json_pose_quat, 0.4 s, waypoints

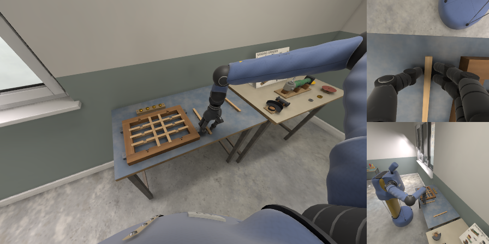R 625 -216 28, 0 3 -100, -29 96 3, 24, tips 0 -24 177, 15 22 178, -15 23 178. Base. Head -5 47. Camera 135 -13 644, 67 -5 -74, -8 -100 0
{"arm": {"position": [0.625, -0.216, 0.028], "rotation": [0.002, -0.148, 0.989, 0.015], "gripper": 0.024, "thumb": [0.000, -0.024, 0.177], "index": [0.015, 0.022, 0.178], "middle": [-0.015, 0.023, 0.178]}, "base": [0.000, 0.000, 0.000], "head": [-0.085, 0.824]}

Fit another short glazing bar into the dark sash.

{"arm": {"position": [0.625, -0.216, 0.024], "rotation": [0.005, -0.152, 0.988, 0.018], "thumb": [0.000, -0.024, 0.176], "index": [0.015, 0.022, 0.177]}, "base": [0.000, 0.001, 0.000]}
